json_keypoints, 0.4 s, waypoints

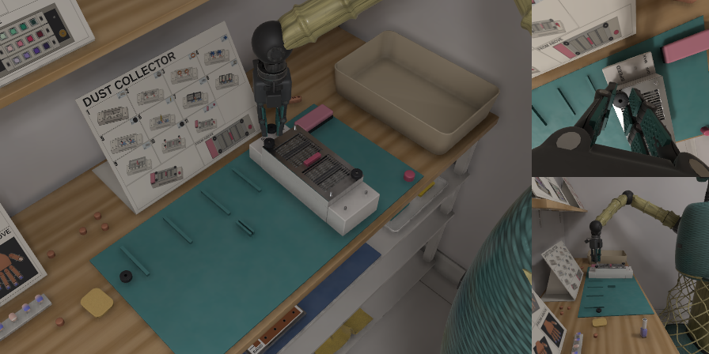R 768 -133 146, 0 0 -100, -66 -75 -1, 23. Base. Camera 82 604 1124, 45 -47 -76, -73 -69 0
{"arm": {"points": [767.2, -133.4, 266.2, 781.7, -116.9, 146.3, 753.8, -149.0, 146.0]}, "base": [0.0, 0.0, 0.000]}

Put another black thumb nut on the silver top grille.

{"arm": {"points": [756.9, -194.7, 267.2, 757.7, -184.5, 147.3, 756.0, -204.6, 147.2]}}
